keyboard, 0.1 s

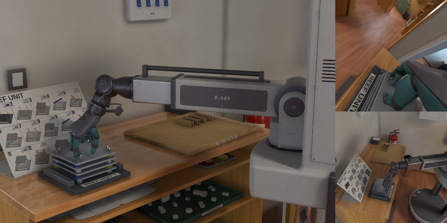R -270 512 1423, 3 98 22, -80 15 -57, 39, tips 15 27 122, 21 93 122, 6 68 123, -9 31 78, -19 32 70. Base. Camera 627, 0 25 97, 100 1 0

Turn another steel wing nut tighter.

> d1 s4 k1 e8
